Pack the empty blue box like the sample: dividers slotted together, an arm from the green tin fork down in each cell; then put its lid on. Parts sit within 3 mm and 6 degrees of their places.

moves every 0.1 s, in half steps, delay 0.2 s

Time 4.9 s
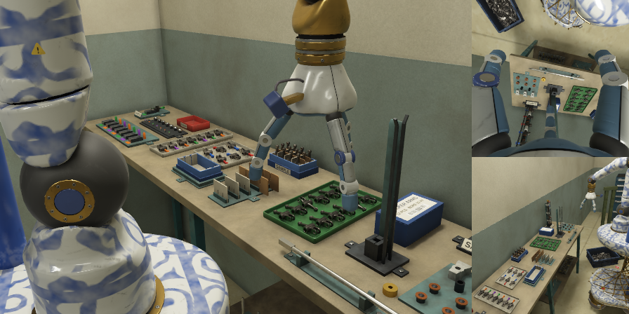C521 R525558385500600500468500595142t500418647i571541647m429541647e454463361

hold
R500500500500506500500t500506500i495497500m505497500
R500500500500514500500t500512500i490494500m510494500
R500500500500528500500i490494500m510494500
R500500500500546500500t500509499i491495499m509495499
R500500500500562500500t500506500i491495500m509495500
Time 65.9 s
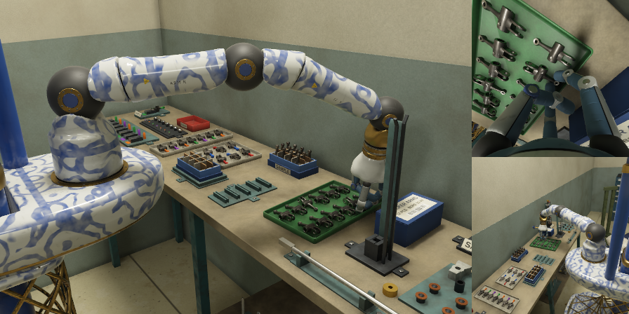C521 R573628492491598520562521424022t500528603i513507646m488506645e502539474

Ri500502502m495507504
Ri491496499m507499500
Ri485492491m516493491
hold
R499508501i492498494m510496493
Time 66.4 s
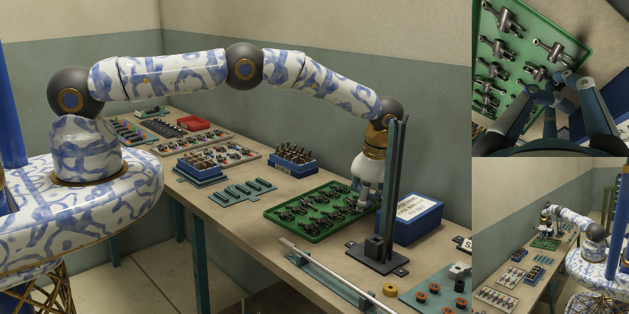C521 R573628492491598520562521424015t500528603i509504645m491504645e502539474

Ri492502496m509500496
R499502501t500500498m508501496
Rt500500497
hold
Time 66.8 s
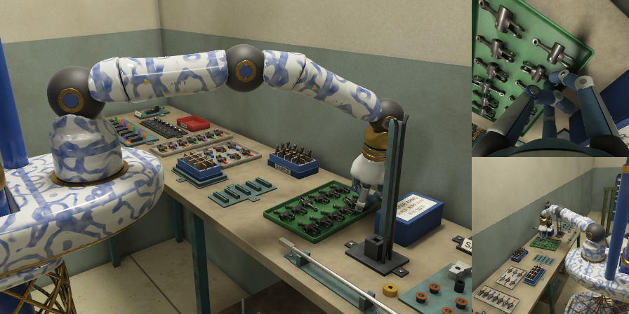C521 R573629493491597520562522424014t500528602i509501643m493501643e503539474

hold
hold
R500484500
R499466501
R494444503500494500500
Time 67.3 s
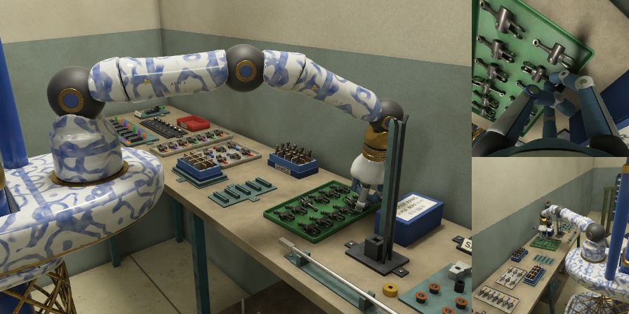C521 R573628493490597520562522424014t500528600i509503643m492502643e502538474

R487434505500484500500
R471440514500462500500
R452456523500438503500
R442472531500424503500
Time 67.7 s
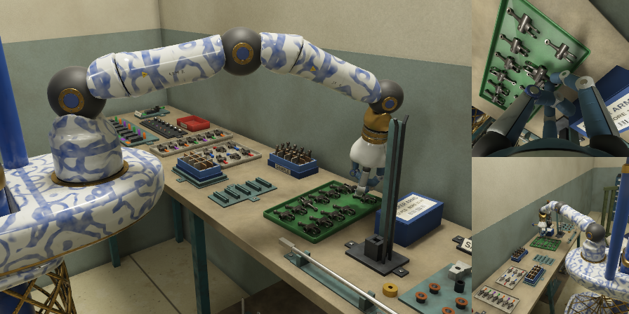C521 R570616494489598519572521433014t500528600i509503643m492503643e500528475

R438484533502420504500
R435490533503420506500e485464511
R436490531505418507500e485468511
R439490531507418507500
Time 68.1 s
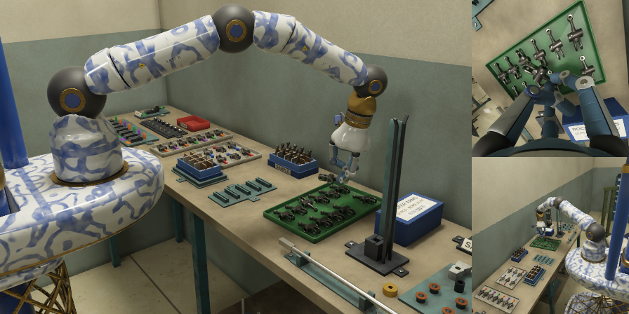C521 R556612500478597510596523483014t500528600i509503643m492503643e497518479

R438490533508420510500
R438490533510420512500
R436490531512420514500
R438490533513422515500
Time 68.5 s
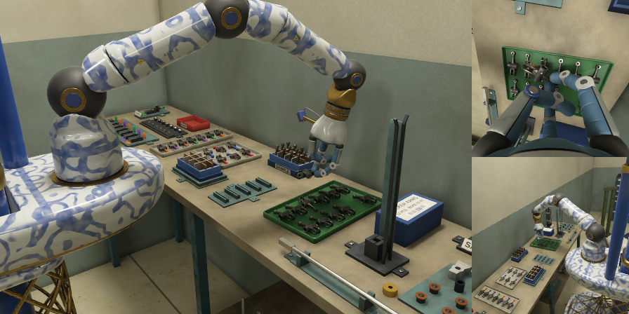C521 R543610507470595500587528541014t500528600i509503643m492503643e494512482

R438490533514422518500
R438490533517424520500
R438492533518424522500
R436492531519424523500
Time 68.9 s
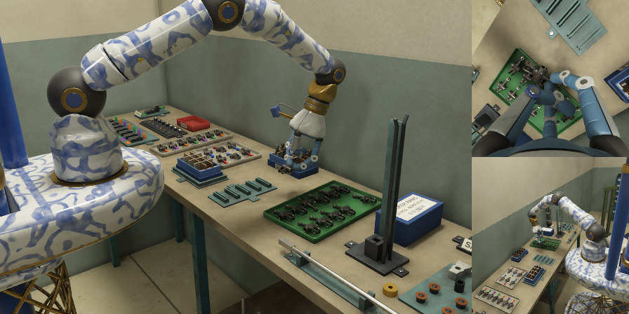C521 R529608513462592490547529583014t500528600i509503643m492503643e492509485

R438490533522426526500
R438490533524428527500
R436492531524430530500
R436492531525430531500
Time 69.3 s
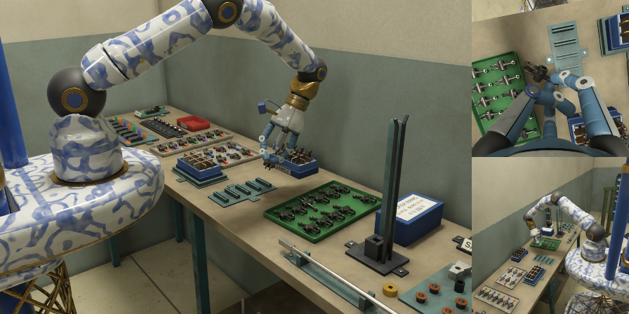C521 R515606519454587480491518598014t500528600i509503643m492503643e491509487

R438490533527430533500
R438490533528432534500
R438492533530434535500
R439492531531436537500
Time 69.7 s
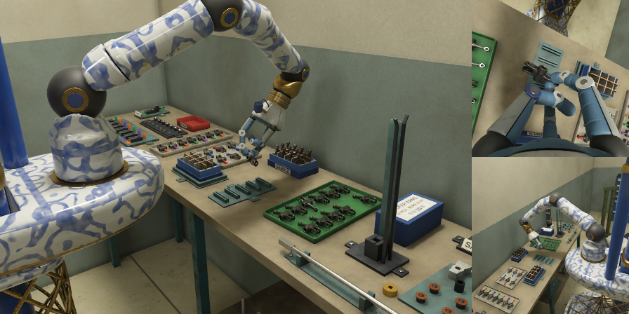C521 R502604526447580471442492581014t500528600i509503643m492503643e491511490

R436492531532438540500
R436492531533440541500
R438492533534440542500e510536512
R438492530535442545500e511540515
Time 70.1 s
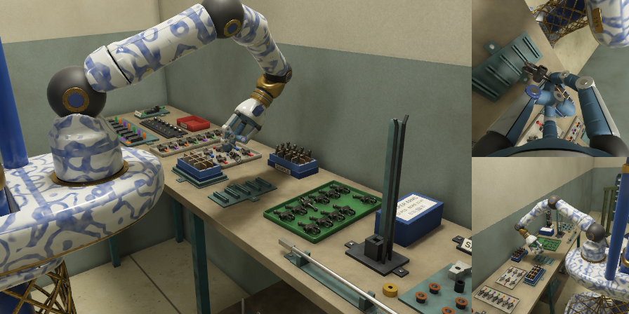C521 R488602532442572462420457542014t500528600i509503643m492503643e492516494

R438492530536446546500
R438492533536448546500
R442494531536450546500
R450504525529458543500
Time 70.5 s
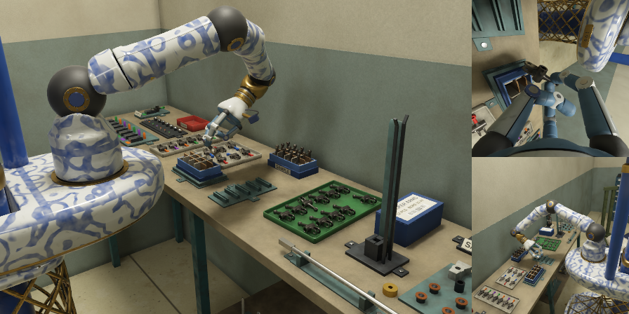C521 R474600538437562454432427495014t500528600i509503643m492503643e494524498

R463516517519470536500
R479526511507484525500
R493528505499496513500
R500520500497500506500
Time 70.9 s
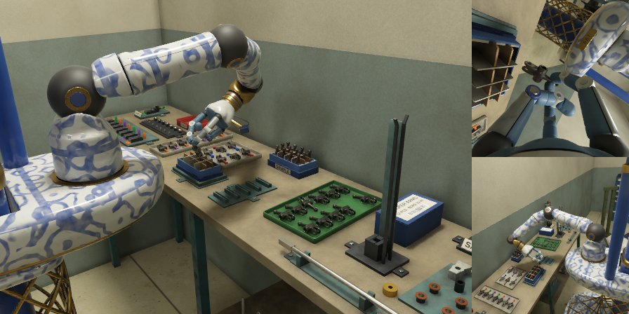C521 R466603542433552447457415470014t500528600i509503643m492503643e494534504

hold
hold
hold
hold
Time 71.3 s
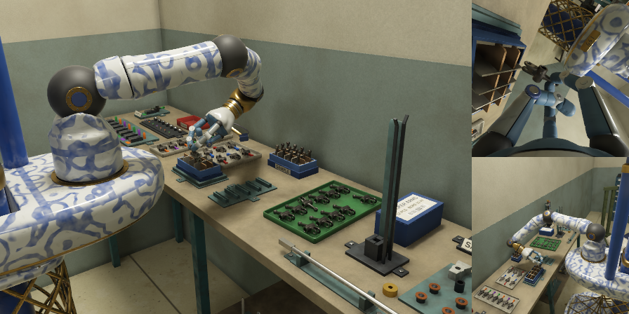C521 R466605542432550446460413471014t500528600i509503643m492503643e494537505

hold
R500504497503500500500
R503510494506498500500t500499501i495500498m505499498
R508518497504498501500
R513524504
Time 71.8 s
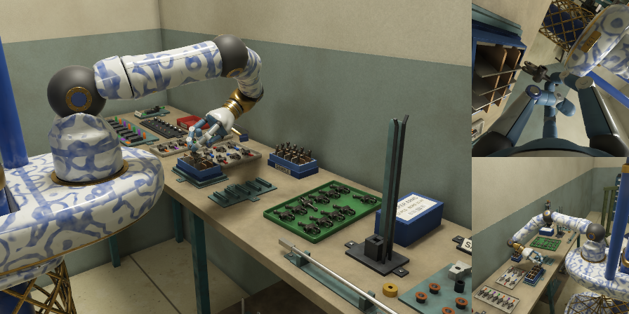C521 R466606542432551447460414469014t500528600i509503643m492503643e494537504

R516522509t500499500
R520514510
R513510506
R504510504
